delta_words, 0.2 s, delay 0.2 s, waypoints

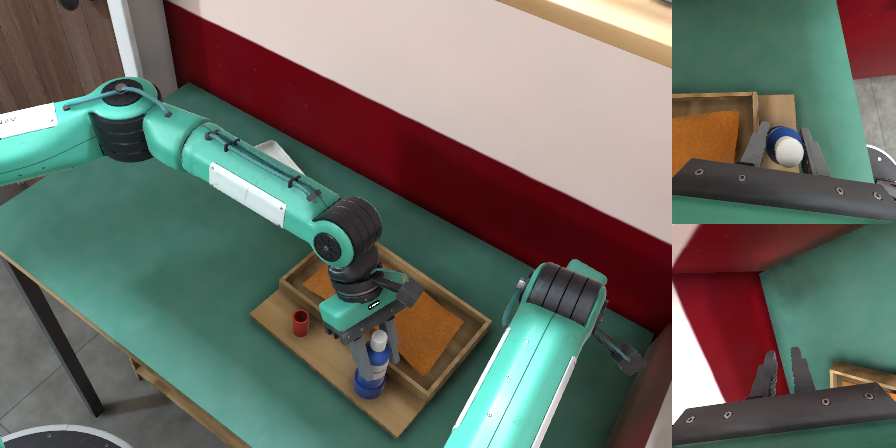R 363 725 479, 42 78 47, -49 62 -61, 18. L 100 784 423, 27 88 -39, -80 -1 -60, 36. Base. Camera 883, 4 76 65, 100 -5 0

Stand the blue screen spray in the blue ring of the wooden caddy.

R down 1 tipaway 0 L down 20 near 1 tipnear 1 close 5 B499501500
